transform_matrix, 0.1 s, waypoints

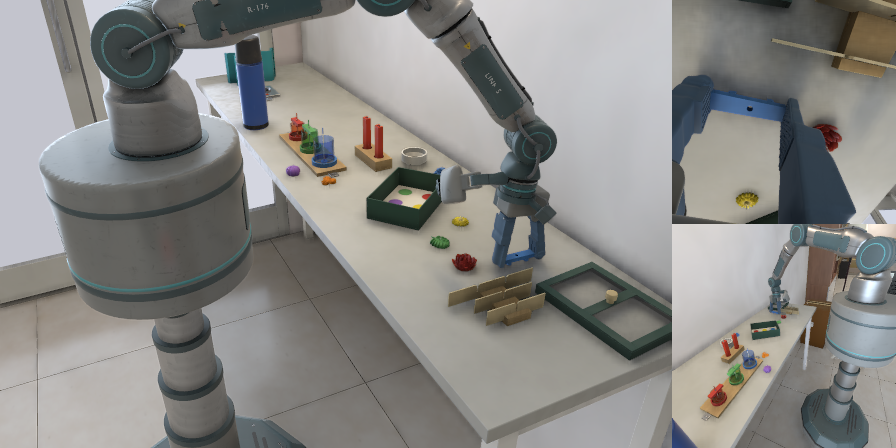R 626 -215 25, -11 -1 -99, -99 2 11, 69. Base. Camera 35 -1042 685, 25 82 -51, 95 -32 -4
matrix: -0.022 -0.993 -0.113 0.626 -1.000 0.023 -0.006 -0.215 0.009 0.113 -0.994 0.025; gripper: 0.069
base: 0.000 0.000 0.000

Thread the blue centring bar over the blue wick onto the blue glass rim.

matrix: -0.023 -0.993 -0.119 0.625 -1.000 0.023 -0.003 -0.215 0.005 0.118 -0.993 0.056; gripper: 0.062
